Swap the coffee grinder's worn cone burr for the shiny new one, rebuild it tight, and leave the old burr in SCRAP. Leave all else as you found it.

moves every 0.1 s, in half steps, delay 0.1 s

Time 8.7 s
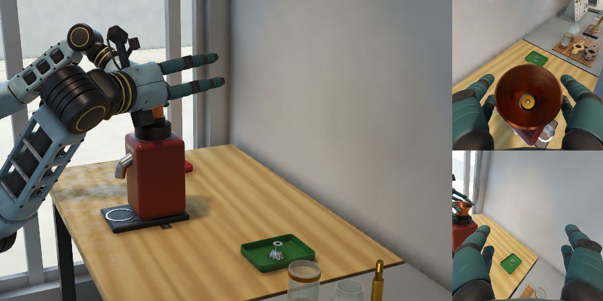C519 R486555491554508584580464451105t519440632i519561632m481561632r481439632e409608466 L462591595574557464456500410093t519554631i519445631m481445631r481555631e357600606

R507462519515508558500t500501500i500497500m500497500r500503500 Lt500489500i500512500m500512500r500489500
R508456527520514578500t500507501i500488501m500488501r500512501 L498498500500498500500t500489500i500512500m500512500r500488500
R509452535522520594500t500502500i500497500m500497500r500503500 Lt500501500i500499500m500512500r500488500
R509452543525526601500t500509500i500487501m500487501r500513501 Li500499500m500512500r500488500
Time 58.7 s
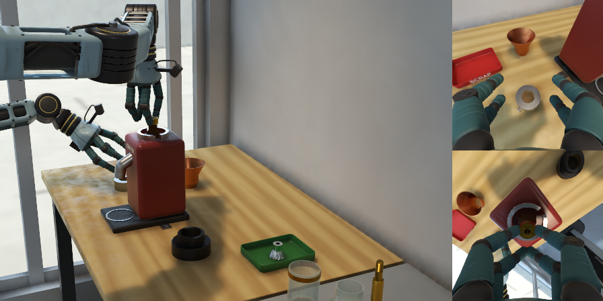C519 R457600596500600500484500401017t518483630i519516630m481504627r481494627e453550519 L433640638581559498498500400072t519544631i519456631m481455631r481544631e322608601

R506498475500352502500
R511498478500352502500
R515498480500352500500
R518498485500352500500i500463477
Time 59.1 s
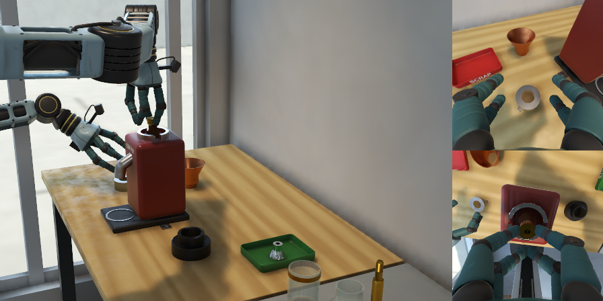C519 R458600592500600500564500423017t518483630i519517630m481504627r481494627e455549516 L433640638581559498498500400072t519544631i519456631m481455631r481544631e322608601

R521498489500352500500
R521498495500350500500
R522498499500350500500
R521498503500350500500
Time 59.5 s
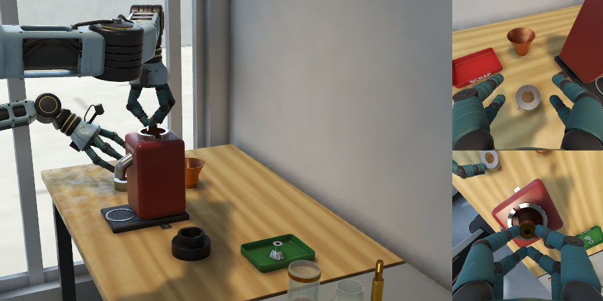C519 R461600590500600500599500488017t518483630i519516630m481504627r481494627e456548514 L433640638581559498498500400072t519544631i519456631m481455631r481544631e322608601

R519498507500354500500
R516498510500368500500
R510498511500390500500
R505498505500428500500
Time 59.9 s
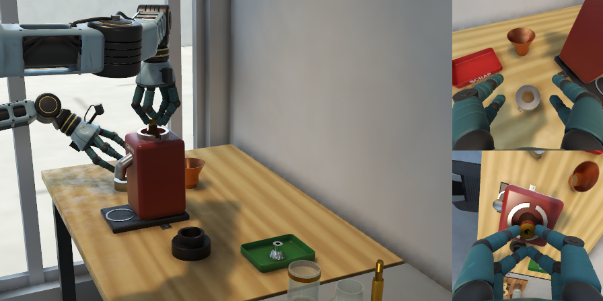C519 R465600592500600500575500567017t518483630i519516630m481504627r481494627e455546516 L433640638581559498498500400072t519544631i519456631m481455631r481544631e322608601

R502498502500462500500
hold
hold
hold
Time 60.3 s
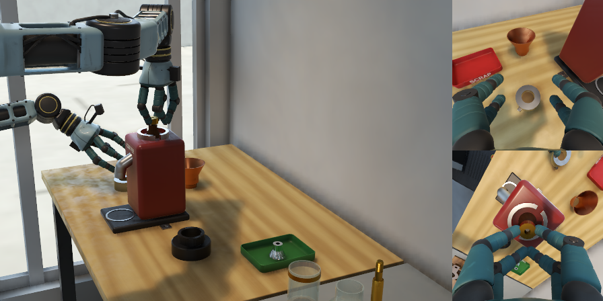C519 R466600593500600500542500591017t518483630i519516630m481504627r481494627e455546517 L433640638581559498498500400072t519544631i519456631m481455631r481544631e322608601

hold
Rt500512496i500479491m500486492r500514493
R499498496500504500500t500501500i500501500m500501500r500501500
R497498494500518500500t500498500i500502500m500502500r500498500
R495498491500538500500t500496500i500504500m500504500r500496500
R492498489500566500500t500494500i500505500m500511501r500490501
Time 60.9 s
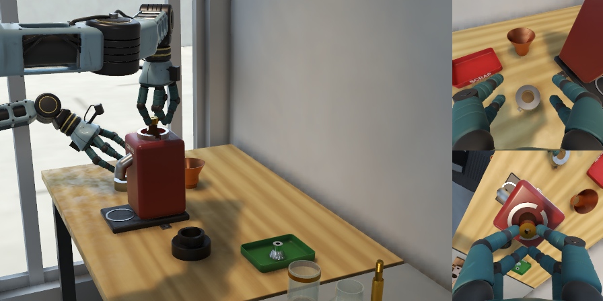C519 R466600593500600500544500590021t518482630i519519631m481507628r481493628e455546517 L433640638581559498498500400072t519544631i519456631m481455631r481544631e322608601

R488496488500592500500t500494500i500506500m500513502r500488502
R484498486500614500500t500498500i500503500m500512502r500488502
R482498487500628500500t500500501i500501500m500508502r500492502
R478498489500636500500m500505501r500495501e503512491
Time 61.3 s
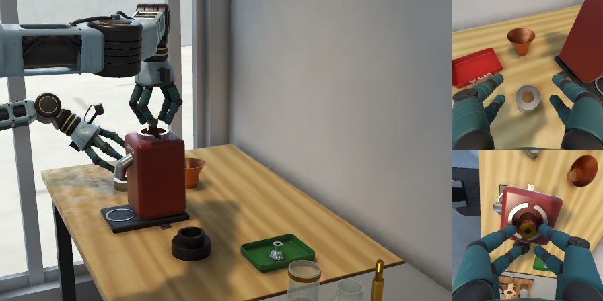C519 R464600591500600500585500553032t518476630i519524631m481519630r481481629e456546515 L433640638581559498498500400072t519544631i519456631m481455631r481544631e322608601

R477498493500640500500r500497501e500514498
R476498500500642500500m500502501r500498501
R476498504500642500500
R479500509502642500500
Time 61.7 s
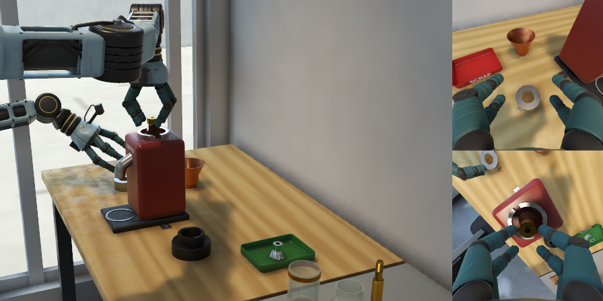C519 R460600590500600499597500475031t518477631i519524631m481522631r481477631e456548514 L433640638581559498498500400072t519544631i519456631m481455631r481544631e322608601

R481500511502642500500
R484500515500642500500
R489498518500642500500
R493498519500642500500
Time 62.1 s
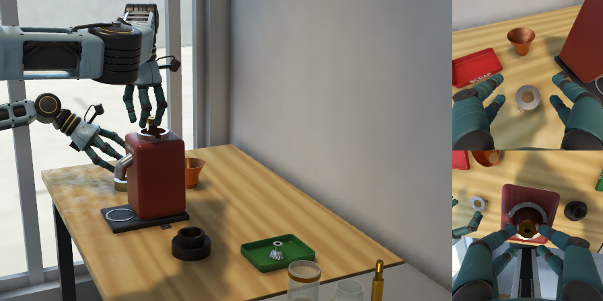C519 R457600593500600500548500412031t518477631i519524631m481523631r481477631e455549516 L433640638581559498498500400072t519544631i519456631m481455631r481544631e322608601

R497498521500640500500
R501500520500640500500
R505500517500642500500
R509500517500642498500
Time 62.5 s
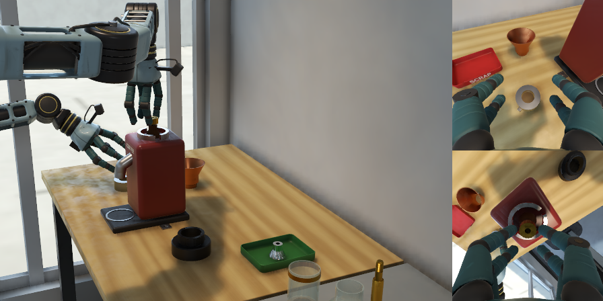C519 R457600596499600500478500402031t518477631i519524631m481523631r481477631e453550520 L433640638581559498498500400072t519544631i519456631m481455631r481544631e322608601

R514498514500642498500
R518498509500640498500
R519498505500642500500
R520500501502642500500
